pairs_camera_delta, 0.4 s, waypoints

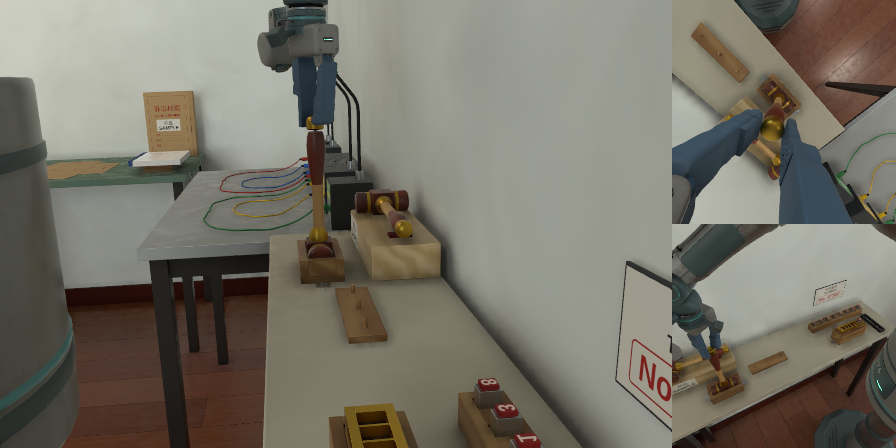R -44 -174 999, 2 97 24, -58 -18 79, 28. Base. Camera 1155, -3 -97 -24

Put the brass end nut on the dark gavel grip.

position x=+13 y=-1 z=+1 rotation rx=+1.4 ry=+55.9 rz=+13.2 grip=-8 | base forward=+0 left=+0 turn_left=+0.0
